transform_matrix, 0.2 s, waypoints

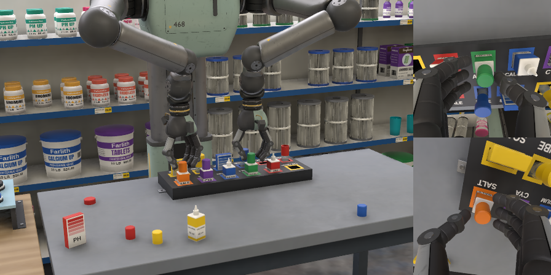R 264 -106 99, 1 0 -100, -35 94 0, 37, tips 0 -27 145, 23 24 147, 0 28 147, -23 24 146. L 265 121 95, 0 0 -100, -15 -99 0, 37, tips 0 27 145, 23 -24 146, 0 -28 147, -23 -24 146. Base. Camera 1869 -569 608, -92 31 -25, 33 94 -3
right matrix: -0.938 -0.347 0.005 0.264 -0.347 0.938 0.005 -0.106 -0.006 0.003 -1.000 0.099; gripper: 0.037; thumb: 0.000 -0.027 0.145; index: 0.023 0.024 0.147; middle: 0.000 0.028 0.147; ring: -0.023 0.024 0.146
left matrix: 0.989 -0.146 0.001 0.265 -0.146 -0.989 -0.001 0.121 0.001 0.001 -1.000 0.095; gripper: 0.037; thumb: 0.000 0.027 0.145; index: 0.023 -0.024 0.146; middle: 0.000 -0.028 0.147; ring: -0.023 -0.024 0.146
base: 0.000 0.000 0.000

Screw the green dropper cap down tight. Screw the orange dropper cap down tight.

right matrix: -0.646 -0.764 0.003 0.265 -0.764 0.646 0.007 -0.107 -0.008 0.002 -1.000 0.100; gripper: 0.035; thumb: 0.000 -0.027 0.144; middle: 0.000 0.026 0.147; ring: -0.023 0.026 0.146
left matrix: 0.936 0.352 0.003 0.265 0.352 -0.936 0.000 0.121 0.002 0.001 -1.000 0.095; gripper: 0.036; index: 0.023 -0.025 0.146; middle: 0.000 -0.025 0.147
